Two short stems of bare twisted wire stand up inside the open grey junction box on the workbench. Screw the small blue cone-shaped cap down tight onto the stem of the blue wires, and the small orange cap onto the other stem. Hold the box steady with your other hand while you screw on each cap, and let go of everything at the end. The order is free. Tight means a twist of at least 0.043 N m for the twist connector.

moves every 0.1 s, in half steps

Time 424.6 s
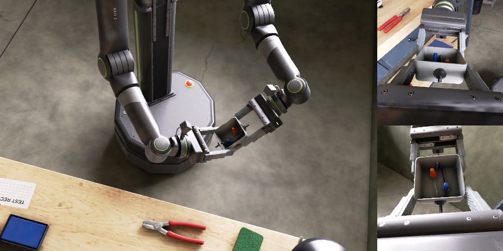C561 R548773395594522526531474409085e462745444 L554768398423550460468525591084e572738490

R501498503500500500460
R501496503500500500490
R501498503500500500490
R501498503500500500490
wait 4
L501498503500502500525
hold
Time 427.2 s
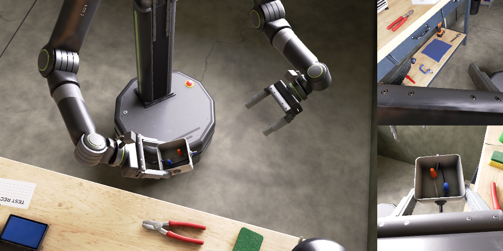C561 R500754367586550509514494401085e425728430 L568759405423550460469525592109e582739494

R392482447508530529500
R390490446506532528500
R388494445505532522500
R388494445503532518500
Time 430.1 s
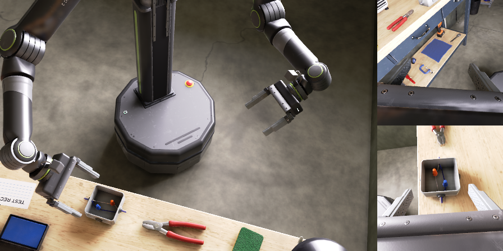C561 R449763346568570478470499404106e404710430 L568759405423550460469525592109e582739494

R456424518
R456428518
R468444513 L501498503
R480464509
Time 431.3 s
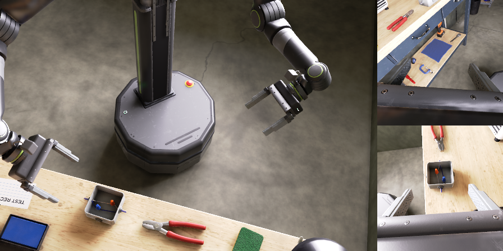C561 R439746349569569478471499404106e392696433 L568759405423550460469525592109e582739494

hold
hold
hold
hold
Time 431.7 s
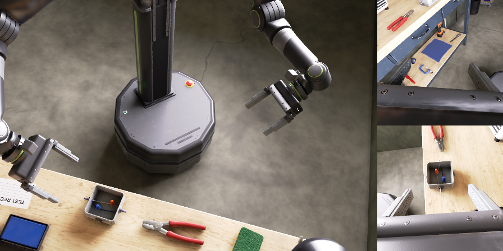C561 R439746349569569478471499404106e392696433 L568759405423550460469525592109e582739494

done
